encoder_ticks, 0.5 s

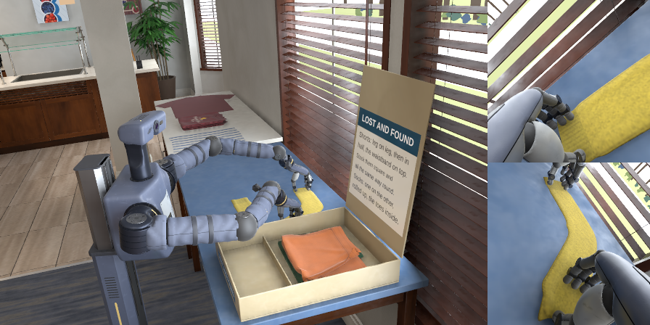R joints 83 -7 -91 66 63 -54 35, 564 213 16, 1 0 -100, 70 71 1, 41, tips 15 19 124, 21 74 126, 4 74 125, -13 75 122, -28 77 109. L joints 93 60 -107 63 87 -42 18, 662 514 16, 0 0 -100, -98 -17 0, 44, tips 15 -17 124, 21 -76 126, 4 -76 125, -13 -77 121, -28 -79 109. Torso joints 571. Base. Camera 451 -1357 938, -3 93 -38, 100 0 -9
2990,1964,1009,2795,2766,1428,2444,41,15,19,124,21,74,126,4,74,125,-13,75,122,-28,77,109,3105,2727,826,2762,3039,1575,2250,44,15,-17,124,21,-76,126,4,-76,125,-13,-77,121,-28,-79,109,571,0,0,2048

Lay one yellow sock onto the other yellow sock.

2988,1956,1010,2780,2770,1430,2436,31,15,24,124,21,68,126,4,69,125,-13,70,122,-28,72,109,3103,2726,826,2758,3042,1575,2247,34,15,-22,124,21,-70,126,4,-72,125,-13,-72,121,-27,-74,109,571,0,0,2048
